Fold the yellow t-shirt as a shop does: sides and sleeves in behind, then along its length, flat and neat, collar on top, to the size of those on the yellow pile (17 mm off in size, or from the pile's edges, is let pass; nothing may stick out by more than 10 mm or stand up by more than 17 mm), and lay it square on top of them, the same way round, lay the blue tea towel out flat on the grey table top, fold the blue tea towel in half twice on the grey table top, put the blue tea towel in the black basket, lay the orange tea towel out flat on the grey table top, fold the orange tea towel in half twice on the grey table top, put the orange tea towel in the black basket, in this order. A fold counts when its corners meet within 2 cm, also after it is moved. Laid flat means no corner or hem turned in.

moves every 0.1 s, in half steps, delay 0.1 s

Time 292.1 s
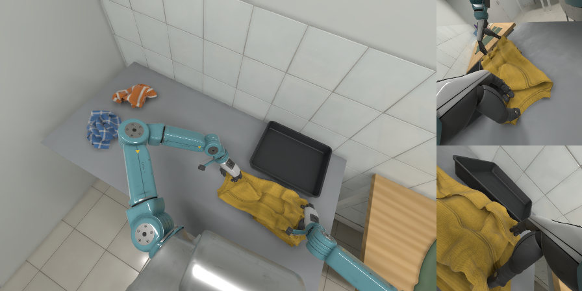C562 R599713280500600500549500587096t515484621i521608623m504609625e630643202 L526717326500600500409500542027t515474624i521432625m504432625e438646333

Rt500504502 L530494519e531494509
Rt500504502i500503499 L535492521500502498500
Ri500501499m500498500 L534498519
Ri500499500m500499500 L532502517500502500500
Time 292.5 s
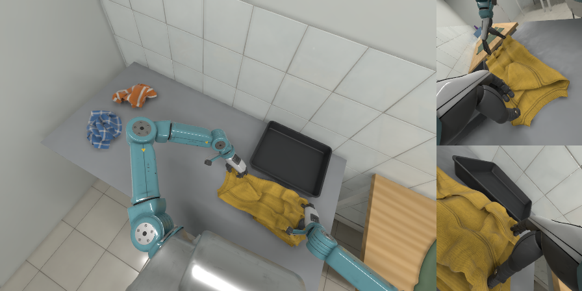C562 R599713280500600500549500587096t515487623i521612622m504607625e630643202 L533715330500600500410500544027t515474624i521432625m504432625e444645335

Ri500498501 L528508514500502500500
Ri500497501 L525516510500504500500
Ri500496502 L519518505
Ri500496501 L512514504
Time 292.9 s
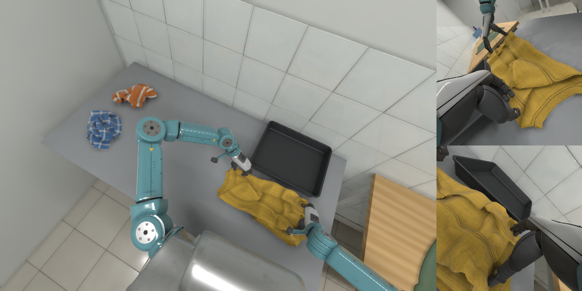C562 R599713280500600500549500587096t515487623i521610622m504607625e630643202 L538717333500600500411500545027t515474624i521432625m504432625e451647337

Ri500496501 L504506503
Rt500501500i500496501 L500502500
Ri500497501
Ri500496501
Ri500495501
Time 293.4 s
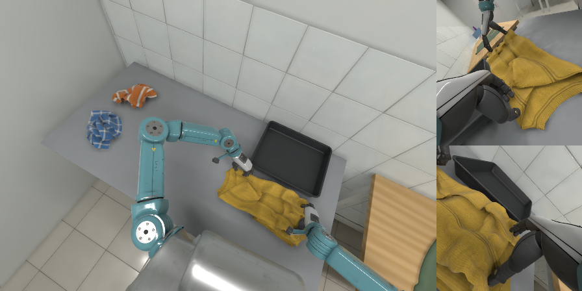C562 R599713280500600500549500587096t515488623i521606624m504606625e630643202 L540718333500600500411500546027t515474624i521432625m504432625e453647337

Ri500494502
Ri500494502
Ri500493502
Ri500492502
Ri500492502
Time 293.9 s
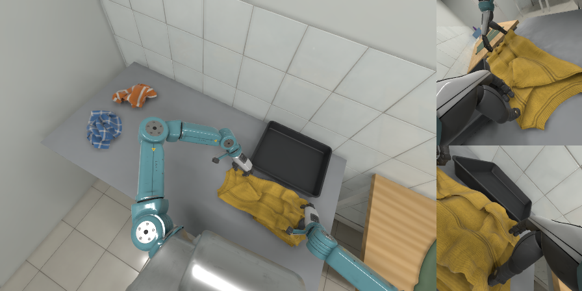C562 R599713280500600500549500587096t515488623i521601625m504606625e630643202 L540718333500600500411500546027t515474624i521432625m504432625e453647337

Rt500499500
Ri500494501
hold
Ri500495501
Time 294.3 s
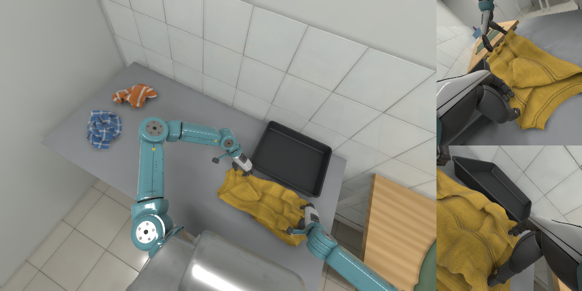C562 R599713280500600500549500587096t515487623i521597626m504606625e630643202 L540718333500600500411500546027t515474624i521432625m504432625e453647337

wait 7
Ri500497500
hold
hold
hold
Ri500497501
hold
Ri500496501
hold
hold
hold
L502506500
L504510501
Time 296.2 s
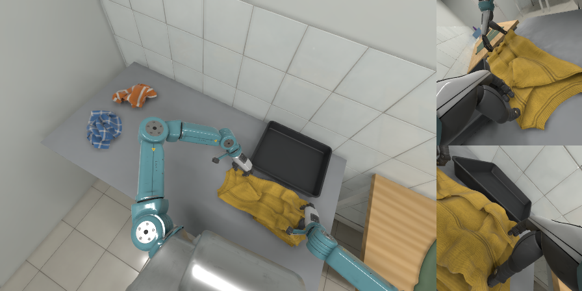C562 R599713280500600501549500587096t515487623i521596626m504606625e630643202 L540718333500600500411500546027t515474624i521432625m504432625e453647337

L504514501
L504516501
L504516501
L504512501
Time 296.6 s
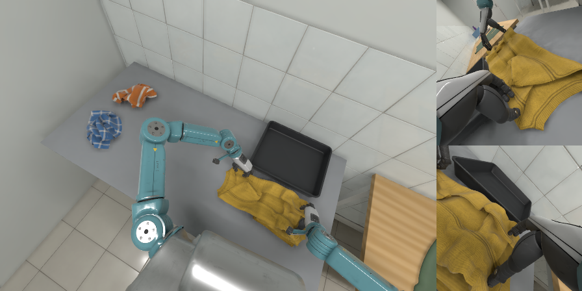C562 R599713280500600501549500587096t515487623i521596626m504606625e630643202 L540721333500600500411500546027t515474624i521432625m504432625e454649337

L502506500
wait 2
Ri500497500
L500502500
L500504500
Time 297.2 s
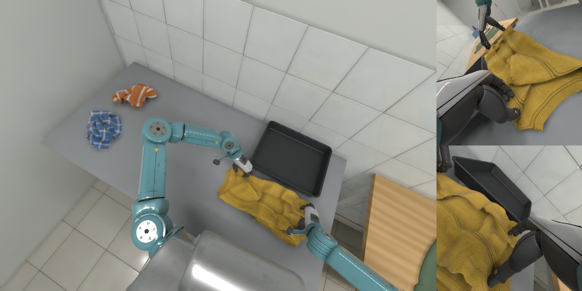C562 R599713280500600501549500587096t515487623i521596626m504606625e630643202 L541723333500600500411500546027t515474624i521432625m504432625e455650337

Ri500497501 L500504500
Ri500496501 L500506500
R500504500
Lm501499501
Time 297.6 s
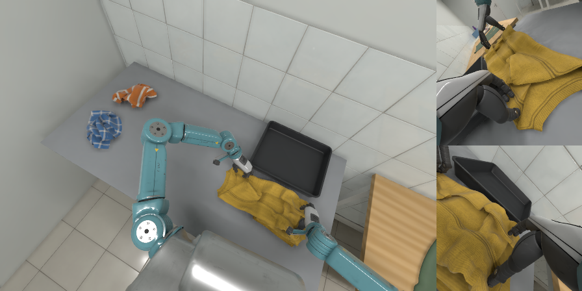C562 R599713280500600500549500587096t515487623i521596626m504606625e630643202 L541723333500600500411500546026t515474624i521432625m504433625e455650337

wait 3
L500506500t500496500i500505500m500504500
L502506498
L504506499i500505500m499504500
L504506499t500496500i500505500m499504500
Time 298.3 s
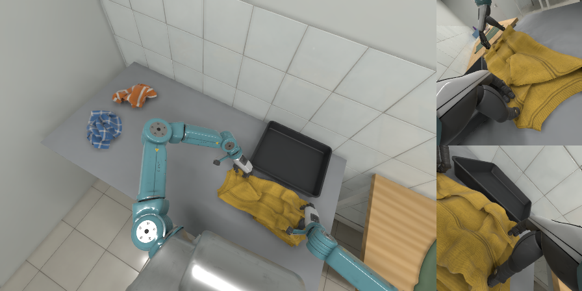C562 R599713280500600501549499587096t515487623i521595626m504606625e630643202 L541723333501600500411500546020t515471624i521436625m505436625e455650337

L504506499i500505500m500504500
L504506499t500496500i500505500m500504501
L505508497t500496500i500506500m500504501
L505508497t500495500i500506500m500504500
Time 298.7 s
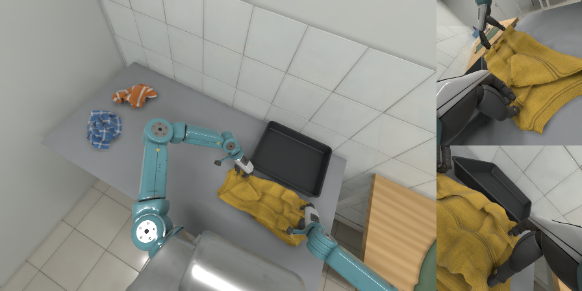C562 R599713280500600501549499587096t515487623i521595626m504606625e630643202 L542723333501600500411500546012t515469624i521441626m504441625e456650338

Lt500495500i500506500m500505500
L500508500t500494500i500506500m500505501
L500506500t500494500i500507499
Lt500493499i500507498m500505500
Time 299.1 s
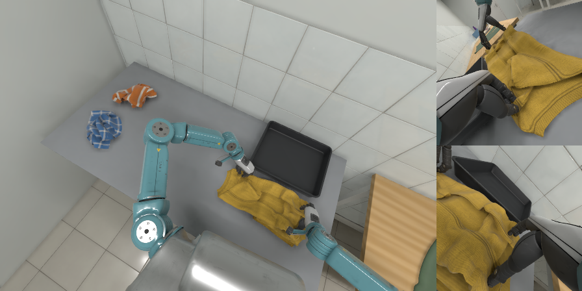C562 R599713280500600501549499587096t515487623i521595626m504606625e630643202 L543723332501600500411501546004t515466625i521447626m504446626e457650338

Ri500496501 Lm500506499
Lt501490497i499506498m500503498
L498508500t502475491i498515494m501507496
Lt505462482i497523488m501511494
Lt506458478i497527485m501512493
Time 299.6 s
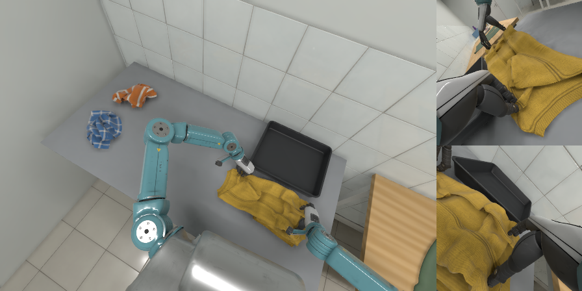C562 R599713280500600501549499587096t515487623i521595627m504606625e630643202 L543723332500600500411500546000t514464625i520450625m504450625e457650338

hold
Ri500497500
Ri500498500
hold
L500502500
L498502502
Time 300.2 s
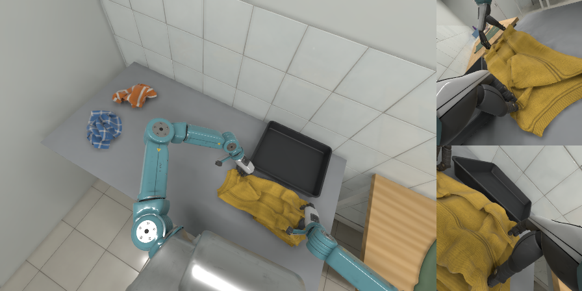C562 R599713280500600501549499587096t515487623i521596626m504606625e630643202 L543723332500600500411500546000t515463625i521451625m504452624e457650338

L496502501
L492498503
Ri500497501 L489496506
L489494506498502502500
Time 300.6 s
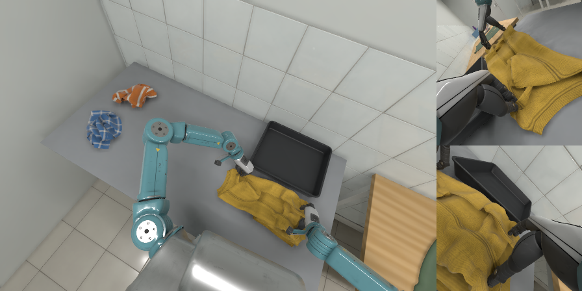C562 R599713280500600501549499587096t515487623i521596626m504606625e630643202 L542723333500600500411500546000t515462625i522451625m504452624e456650338

L489494506
L489496508500500500500
L489496508
Ri500498500 L489496508
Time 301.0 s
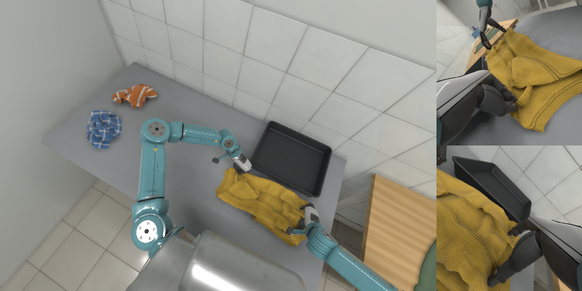C562 R599713280500600501549499587096t515487623i521595627m504606625e630643202 L539722335500600499411500546000t515462625i522451625m504452624e454650337

Ri500499500 L487496508
L487498508
Ri500499500 L489498506
L491500505
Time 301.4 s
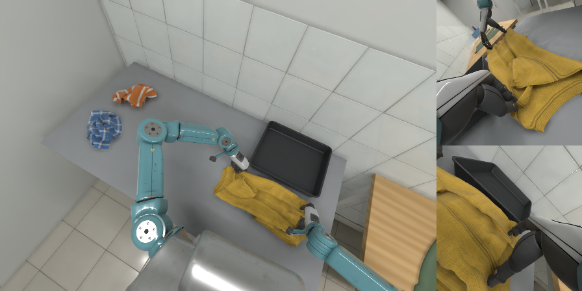C562 R599713280500600501549499587096t515487623i521596626m504606625e630643202 L537721336500600500411500546000t515462625i522451625m504452624e451650337

hold
L498500502
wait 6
Ri500498500
hold
Ri501497501
hold
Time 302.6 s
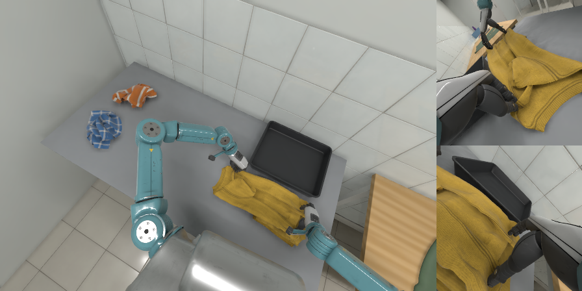C562 R599713280500600501549500587096t515487623i521596626m504606625e630643202 L536721337500600500411500546000t515462625i522451625m504452624e450650337

Ri500496501
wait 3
Ri500498500
hold
hold
Ri500497501
hold
hold
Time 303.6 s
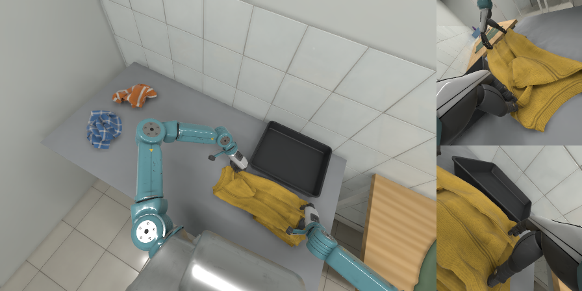C562 R599713280500600501549500587096t515487623i521596626m504606625e630643202 L536721337500600500411500546000t515462625i522451625m504452624e450650337

hold
hold
hold
Ri500498500
hold
hold
Ri501498500
hold
hold
Ri500497501
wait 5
R500504500t500510501i500496500m500494500 L498500500
R500504502i500499499m500489500 L496500501
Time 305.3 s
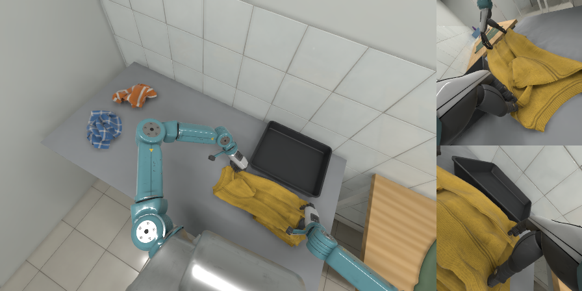C562 R599713280500600501549499587096t515487623i521595627m504606625e630643202 L536721337500600500411500546000t515462625i522451625m504452624e450650337

R502504502t500509501m500488500 L495500503
R502504502t500506500i500498499m500494500
R501502504t500509501i500497500 L496500501
R501502504t500523501i500487501m500494501 L496502501
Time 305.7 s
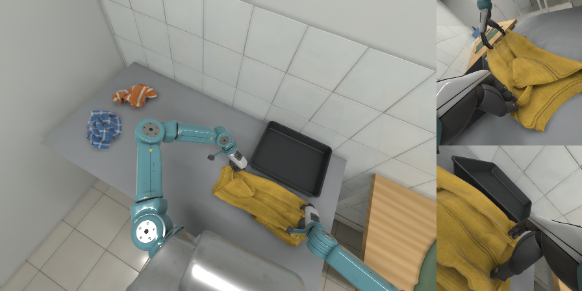C562 R599713280500600500549500587083t515497624i521595625m504595625e630643202 L535721337500600500411500546000t515462625i522451625m504452624e449650337

R501502504t501529499i500482501m500490500 L495502503
R501504504t501518499i500487500m500493500 L495500503
Ri500491499m500493499
Rt500501500i500492499m500492500
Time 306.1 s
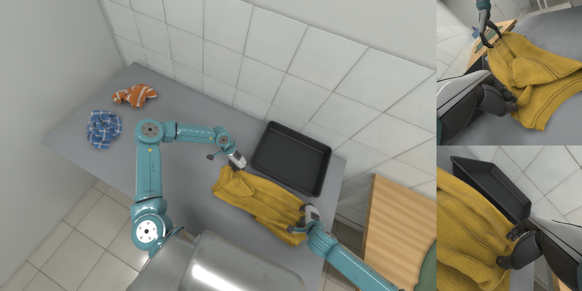C562 R600713281500600501549500587051t516520625i521584626m504588625e629643203 L534721337500600500411500546000t515462625i522451625m504452624e448650336

R500504498t499499500
Rm500495500
Rm500496500
Rt500499500
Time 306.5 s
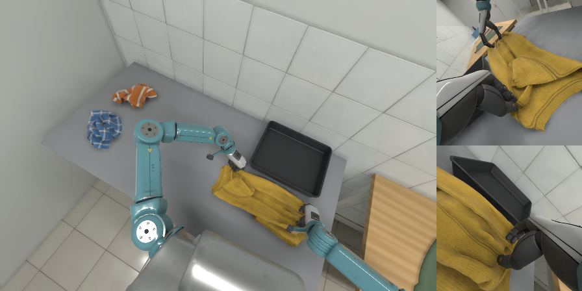C562 R600713282500600501549500587041t516523624i521578625m504580625e629643203 L534721337500600500411500546000t515462625i522451625m504452624e448650336

Rt500498500
R500498498500498500500
R498490498498496500500
R496478497498492500500
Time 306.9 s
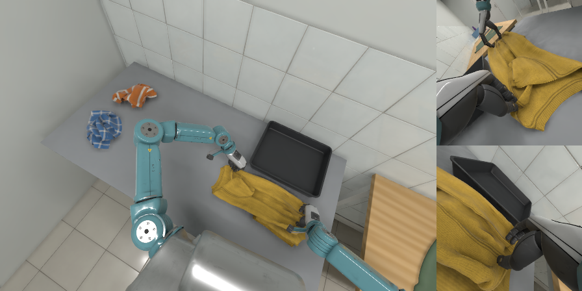C562 R600712282500600501548499587040t515521624i521577625m504577625e629643202 L534721337500600500411500546000t515462625i522451625m504452624e448650336

R496466499498486500500
R492460499500480500500t500495500i500503500m500501500
R490462499500474500500t500489500i500508500m500507500
R488472498500476500500t500485500i500514500m500512500
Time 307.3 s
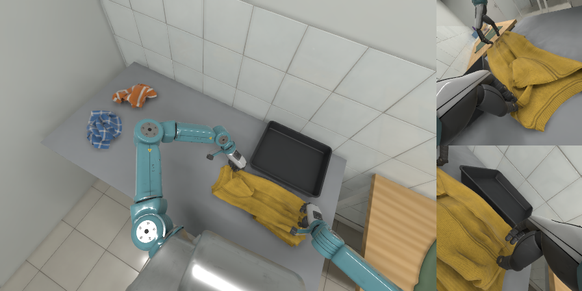C562 R599707281500600500542500591040t515521624i521575625m504577625e629639200 L534721337500600500411500546000t515462625i522451625m504452624e448650336

R494486501500486500500t500483500i500515500m500515500
hold
hold
R500500500t500498500i500502500
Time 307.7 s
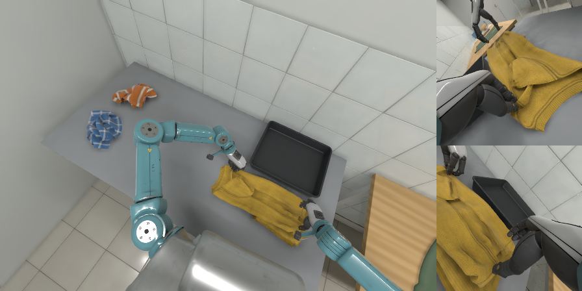C562 R597702281500600500529500596074t515502624i521591625m504591625e629638197 L534721338500600500411500546000t515462625i522451625m504452624e448650336

R498500500t500505500i500497500m500497500
R490496501500496500500t500511500i500491500m500492500
R478492501500490500500t500514500i500488500m500488500
R464486501500486500500t500513500i500488500m500488500
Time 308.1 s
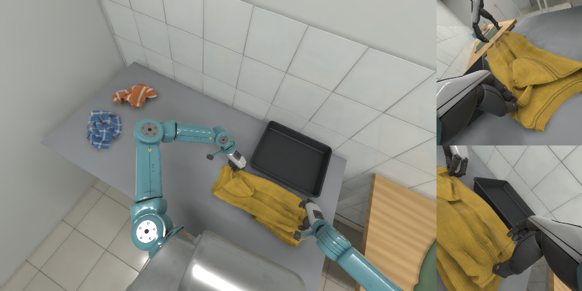C562 R596702281500600500527500596065t515507624i521587625m504588625e629638198 L534721337500600500411500546000t515462625i522451625m504452624e448650336

R453482501500484500500t500512500i500488500m500488500
R449480503500482500500t500510500i500488500m500488500
R449480503500482500500t500509500i500490500m500489500
R457484502500484502500t500502500i500495500m500495500
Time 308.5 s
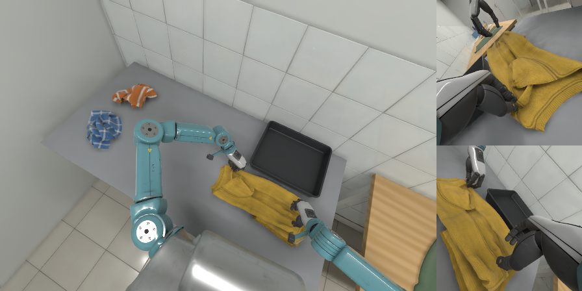C562 R586698281501600500515500599036t515521624i521572625m504573625e628636201 L534721337500600500411500546000t515462625i522451625m504452624e448650336

R467488501500488502500t500502500i500497500m500497500
R482494501t500498500i500499500m500500501
R494498501500498500500t500506499i500495499m500497499
Rt500501500i501500500m500499500
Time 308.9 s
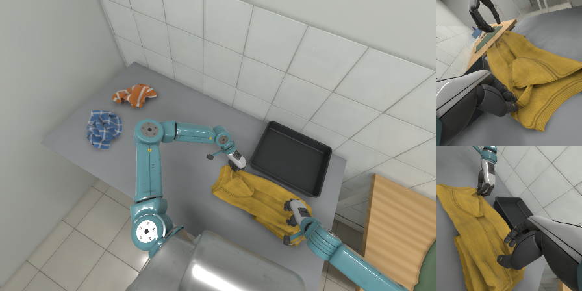C562 R580696282500600500508500600030t515523624i521568625m504569626e627634204 L534721337500600500411500546000t515462625i522451625m504452624e448650336

Rt500504499i500498499m500498499
R500500500t500499500i500502500m500501500
R496500499500498500500t500504500i500498500m500499500
R492500501500494500500t500509498i500494499m500497499
R483500506500488500500t501514497i500490498m500495499e495494509
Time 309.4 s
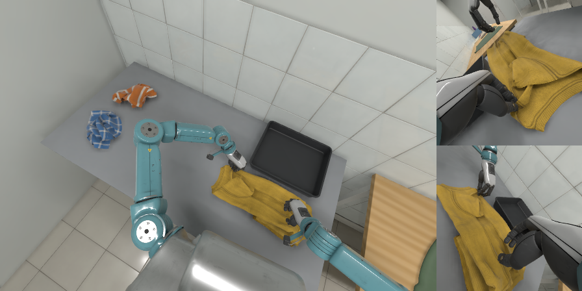C562 R580696282500600500507500600026t515526624i521567625m504567625e627634204 L534721337500600500411500546000t515462625i522451625m504452624e448650336

R473500508500482500500t500497501i500503501m500501501e494492515
R460500512502476500500m500503501e493496523
R452504513500470500500e491500531
R447504516500466500500e489498535
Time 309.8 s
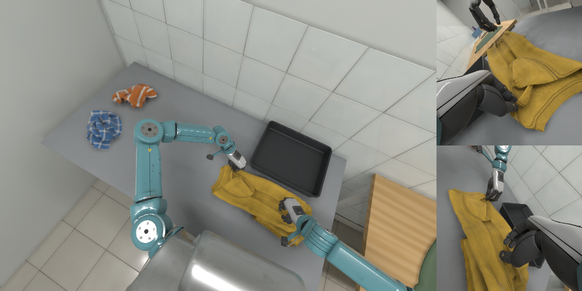C562 R574696283500600500495500600020t516530624i521565625m504566625e626633207 L534721337500600500411500546000t515462625i522451625m504452624e448650336

R443504518500464502500
R442504520500462502500
R442506520500462500500
R442508522502462500500
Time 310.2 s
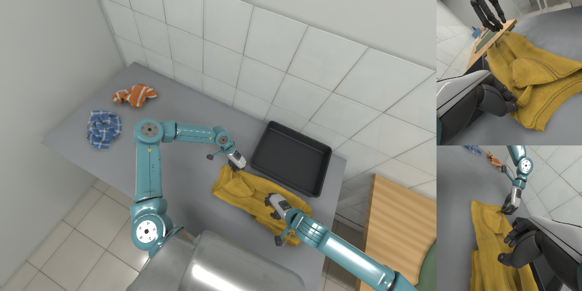C562 R562697287500600500469500595026t515526624i521567626m504568625e623633215 L534721337500600500411500546000t515462625i522451625m504452624e448650336

R442508522502464500500
R442508524500466500500
R440510525500468502500e470510552
R439512527500470502500
